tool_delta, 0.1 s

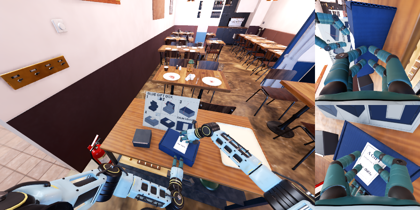R 178 634 383, -40 87 30, 91 41 5, 27, tips 19 -22 131, 19 21 131, -19 23 132, -19 -21 131. L 127 687 267, 25 34 91, -9 94 -33, 1, tips 19 10 131, 19 -8 130, -19 -10 132, -19 9 131. Base. Camera 742, 0 66 75, 100 0 0

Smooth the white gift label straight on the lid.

R514502509500500500501i500500500m500516503r500500500 L500500502500500500505t500500500i500496501m500500500r500500501 B500500500
